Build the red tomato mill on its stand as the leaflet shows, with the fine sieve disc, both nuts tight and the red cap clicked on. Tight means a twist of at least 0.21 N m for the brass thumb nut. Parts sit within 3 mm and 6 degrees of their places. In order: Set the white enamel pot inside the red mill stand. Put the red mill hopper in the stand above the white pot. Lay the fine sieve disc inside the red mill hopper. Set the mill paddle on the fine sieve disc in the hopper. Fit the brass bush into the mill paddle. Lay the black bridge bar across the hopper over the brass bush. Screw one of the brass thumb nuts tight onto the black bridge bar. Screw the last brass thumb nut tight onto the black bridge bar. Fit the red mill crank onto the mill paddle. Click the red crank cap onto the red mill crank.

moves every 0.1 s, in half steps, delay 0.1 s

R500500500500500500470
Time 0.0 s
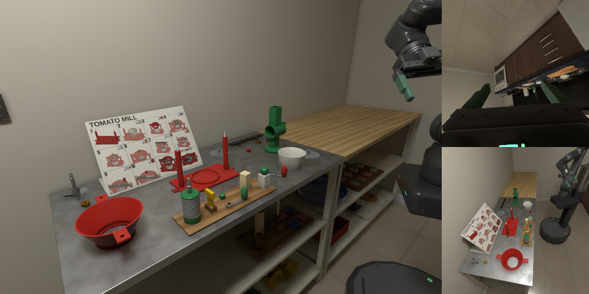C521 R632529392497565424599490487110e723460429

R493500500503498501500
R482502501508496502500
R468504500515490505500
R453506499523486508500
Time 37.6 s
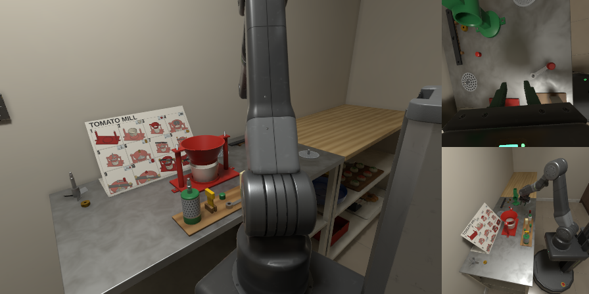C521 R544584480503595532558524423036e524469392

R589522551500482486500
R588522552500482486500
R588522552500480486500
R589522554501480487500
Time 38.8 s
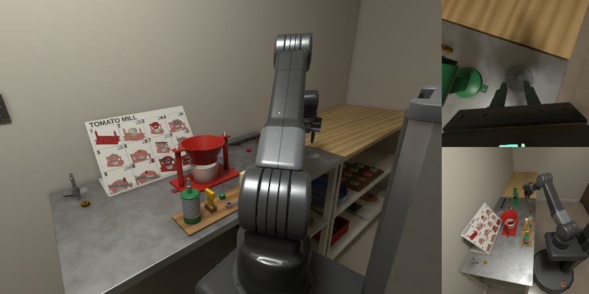C521 R602602516516591537589502455036e551502424

R509520505
hold
hold
hold
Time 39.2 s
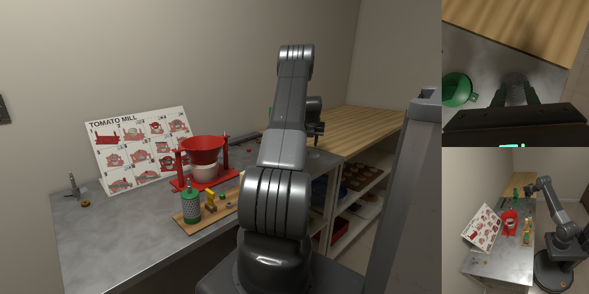C521 R606607518518591538591500458036e554507427

hold
hold
R497498497
hold
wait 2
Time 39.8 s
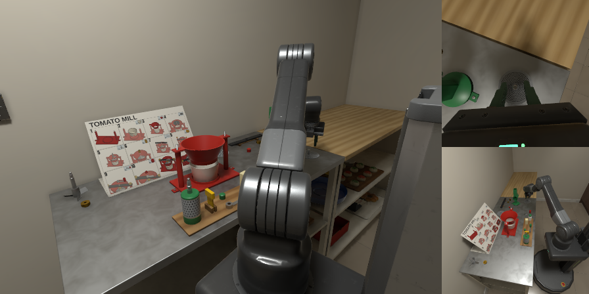C521 R606607518518591538591500458036e554507427

R496510496
R494524495
R496536496
R497542497
R500536497
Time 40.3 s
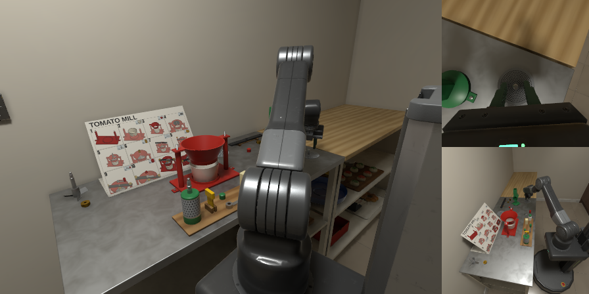C521 R605611518518591538591500458036e554509428

R500522497
R500510497
hold
hold
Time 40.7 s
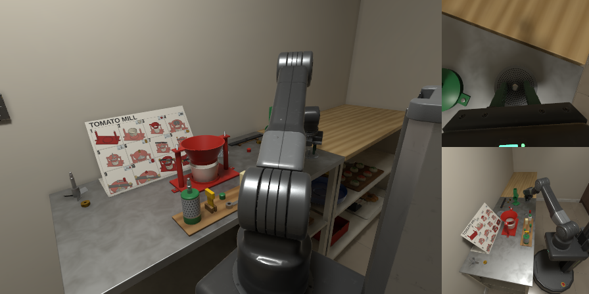C521 R605617518518591538591500458036e554512430

hold
R499498499500500500464
hold
hold
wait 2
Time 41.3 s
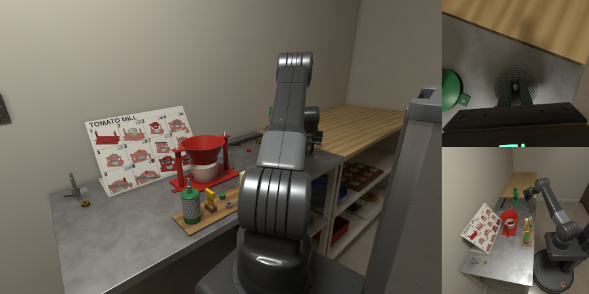C521 R605617518518591538591500458011e554512430

hold
R498488496
R496472496
R481454491500496500500
R456442480500492500500
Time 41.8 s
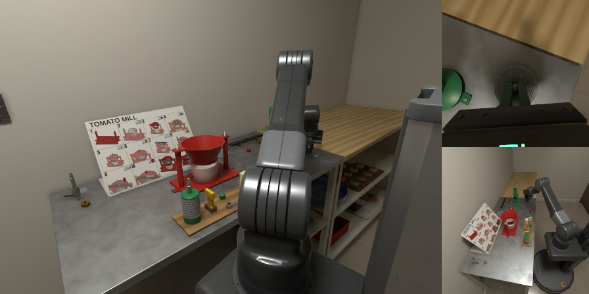C521 R605615518518591538591500458011e554510429

R434436471500488500500
R424436467500486500500
R423436466500486500500
R421436467500486500500
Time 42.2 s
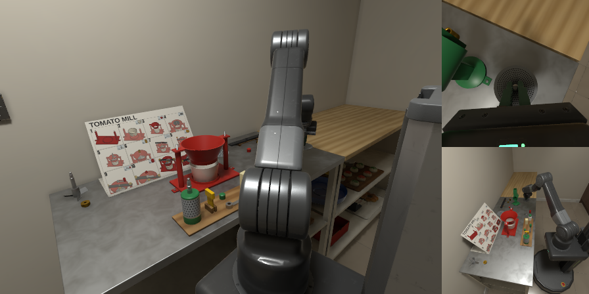C521 R592602512515591540594500465011e547496421

R421436467500486500500
R421436467499486501500
R420438466499486501500
R418440464500486500500
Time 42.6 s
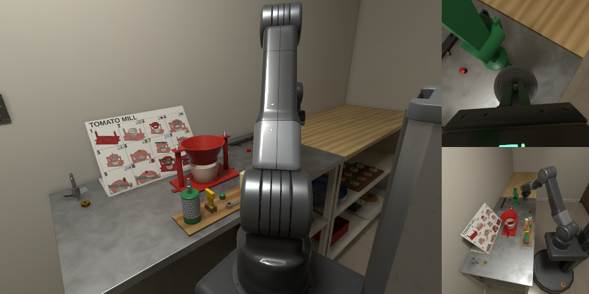C521 R575588505510591541597500476011e537483411

R417442463500486500500
R417446463500486500500
R414450463500484500500
R411454460499484501500
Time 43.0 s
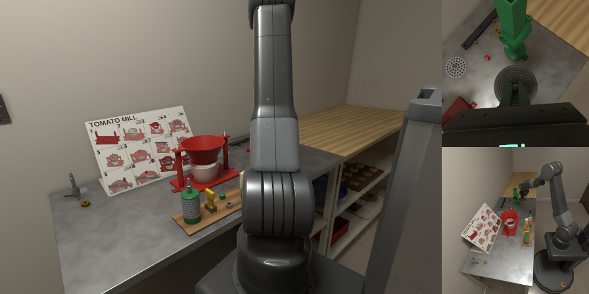C521 R556576498506590542599500486011e529473398

R410460459499484501500
R408464460500484500500
R407470459500484500500
R405474458500482500500
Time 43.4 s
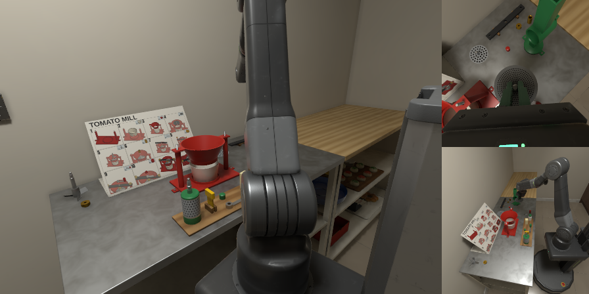C521 R536567490501591542600500498011e522466386

R404480459500482503500
R402488458500484503500
R402494458500482500500
R402496458500482500500
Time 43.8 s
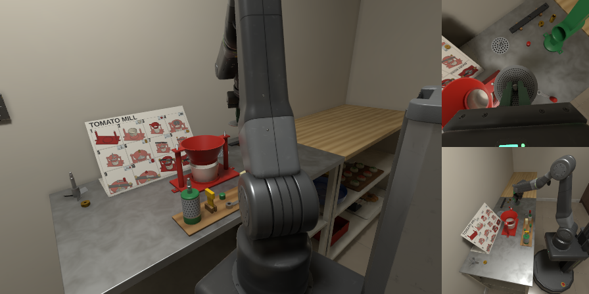C521 R515563481495591542599500511011e516462377

R404504456500482500500
R404514456500482500500
R411530460499484501500
R423552466500486503500
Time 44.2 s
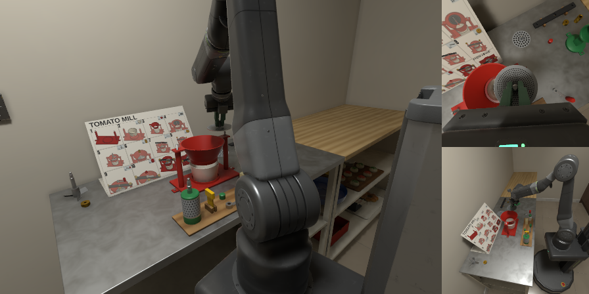C521 R494564472490591541597499525011e511461371

R440570474500490503500
R461582483500494500500
R481578491500496500500
R494558495
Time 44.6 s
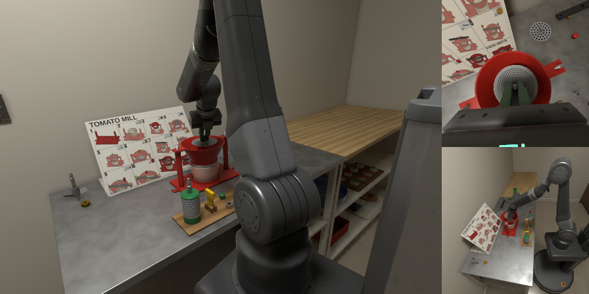C521 R480579466487591540595500532011e504463376

R501532496
R501512496
hold
hold
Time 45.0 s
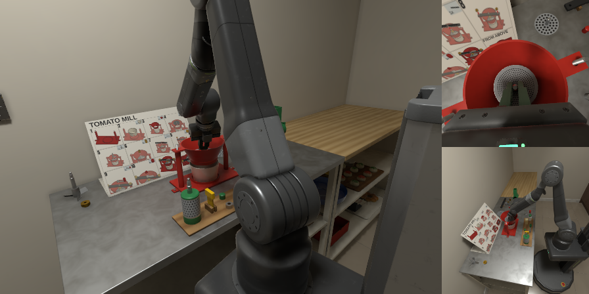C521 R479588466486591540594500533011e501466381

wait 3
R501498499
R504498498
hold
hold
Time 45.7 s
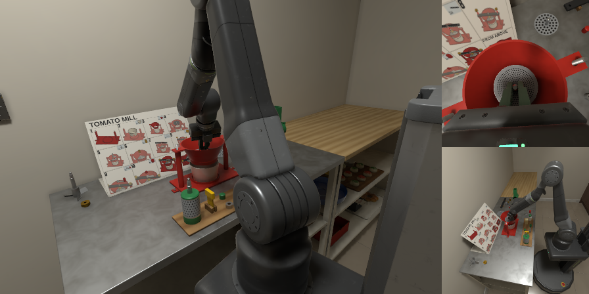C521 R480588466486591540594500533011e501466382

hold
R500500497
R497504497
R497506497503500500500
R498506496
R500508494
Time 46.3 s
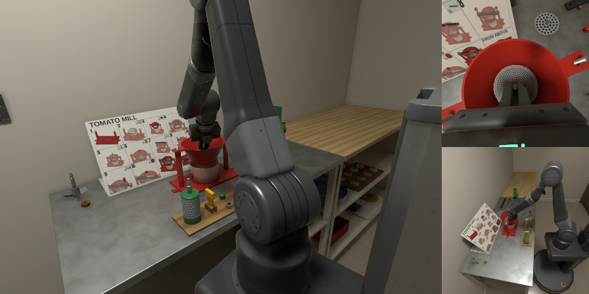C521 R479589466486590541594500533011e501467382

R500508497
R501508499
R501508499
R501508499
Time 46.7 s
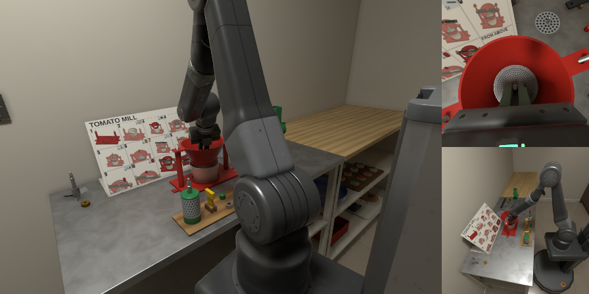C521 R479591465486590541594500533011e500467383

R500508497
R500508497
R501508499
R501506499
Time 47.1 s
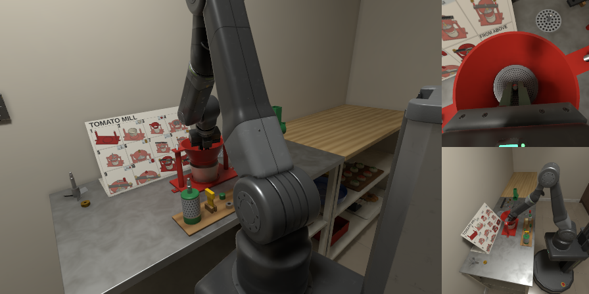C521 R479593465486590541594500533011e499468385

hold
hold
R500498497500500500500
hold
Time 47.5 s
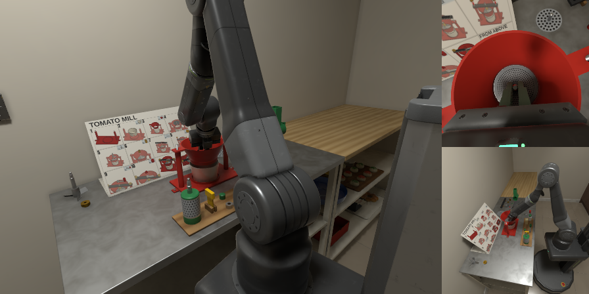C521 R479594465486590541594500533011e499468385

hold
R501498499
R501498499500500500529
hold
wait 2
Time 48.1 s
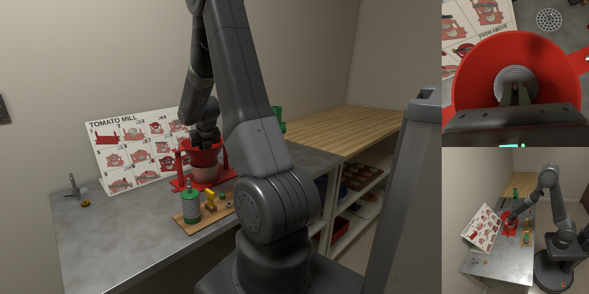C521 R479594465486590540594500533011e499468385

hold
hold
R500494497
R501478499
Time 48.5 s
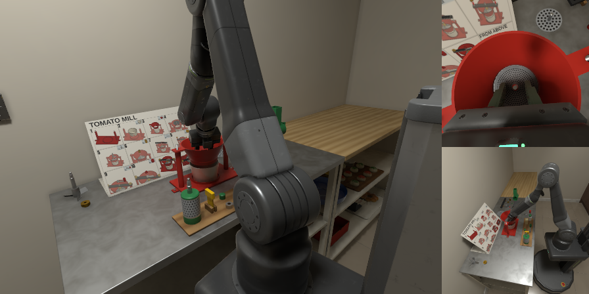C521 R479594465486590540594500533040e499468385

R503456497
R501430496
R486422492500498500500
R450432486500490500500
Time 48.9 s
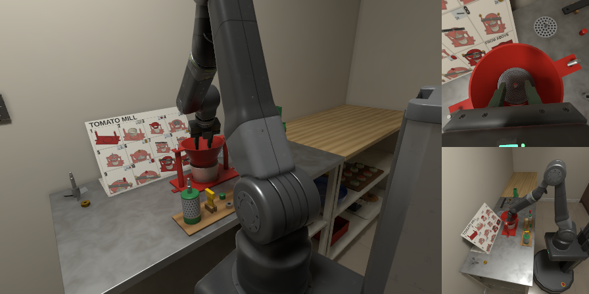C521 R479582465486590541594500533040e502465379

R416452479500484500500
R399472474500482500500
R393486474500482500500
R393490474500482500500
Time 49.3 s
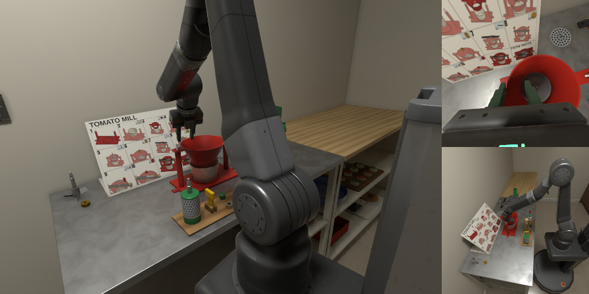C521 R460573461481590539590500544040e501463372

R394488472500482500500
R393486471499482501500
R393488471499480501500
R394490472500480500500
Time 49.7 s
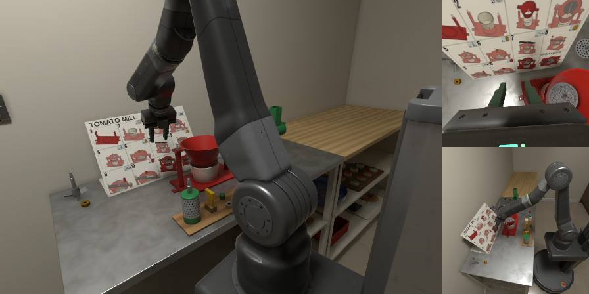C521 R436571455477591535583500556040e493464371

R394488472500482500500
R394488472499482501500
R394486472500480503500
R394486472501480501500
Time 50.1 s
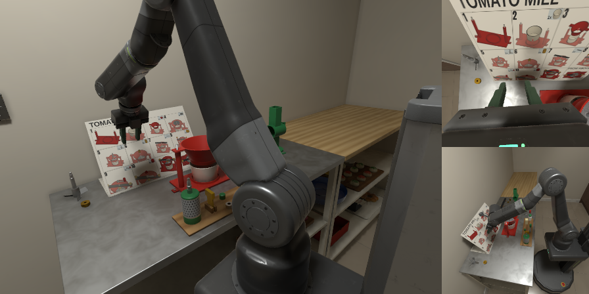C521 R412569449472591531574500567040e483468371

R394488472500480500500
R394490472499482501500
R396494474499482501500
R396502476500482500500
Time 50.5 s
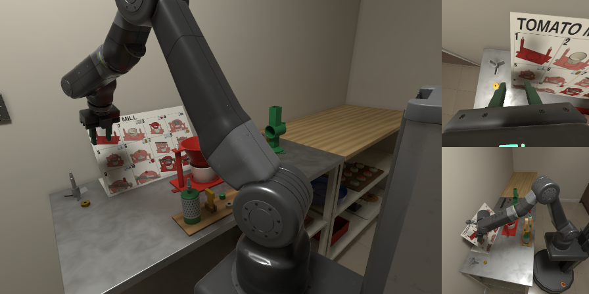C521 R389567443468591527564500577040e472474371

R398518481500484500500
R405540487500486503500
R418558497500488503500
R434572504
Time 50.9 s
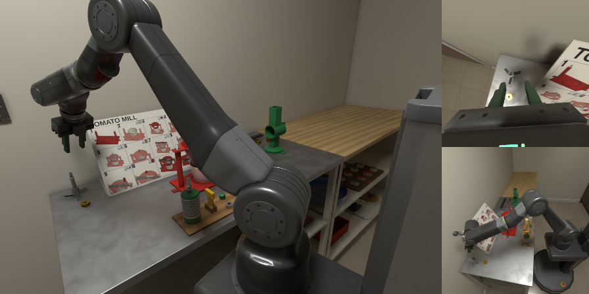C521 R366573440465591523555500584040e458484373

R454574509501496501500
R472560509
R486536506
R497514503
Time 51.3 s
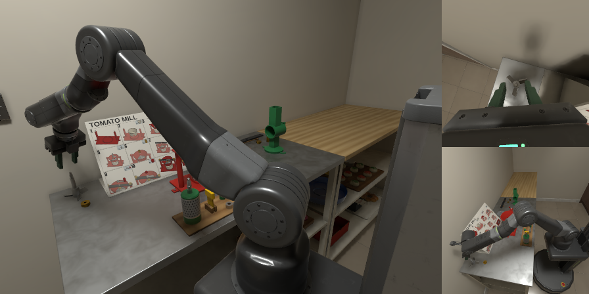C521 R357588442464591522552500585040e447497377

hold
hold
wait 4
R504498501
hold
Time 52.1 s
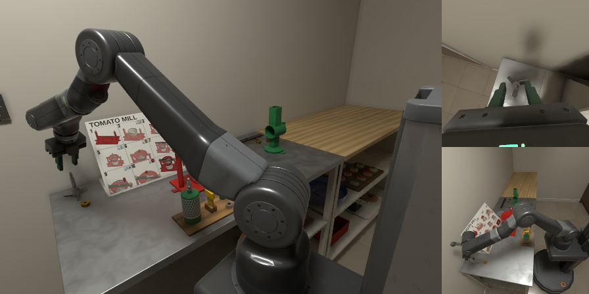C521 R357589442464591522552500585040e446498378

hold
hold
R499514499
R499532499500502500500
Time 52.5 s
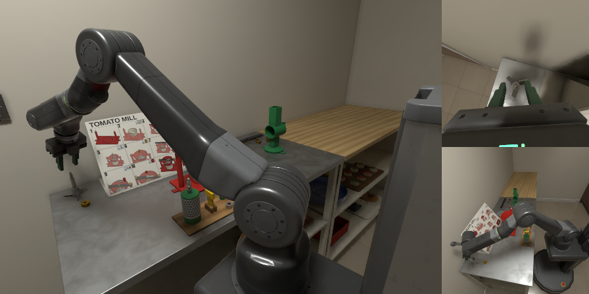C521 R357589442464591522552500585040e446498378

R500548497
R501554499
R503550500
R503544500
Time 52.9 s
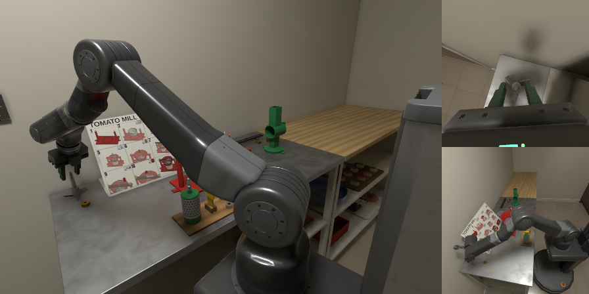C521 R356600442464591523553500585040e443502379

R503534500
R501522499
R503510500
R503502500
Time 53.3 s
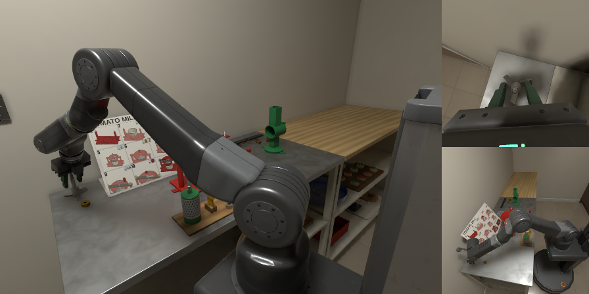C521 R356607442464591523553500585040e441506380

hold
hold
R501498499500500500460
hold
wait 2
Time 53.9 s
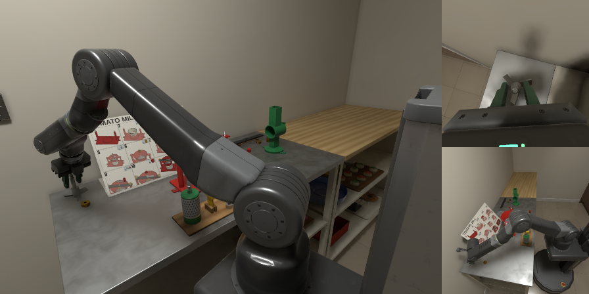C521 R356607442464591523553500585023e440506380

hold
R503496500
R503486500
R503470500
R503446491
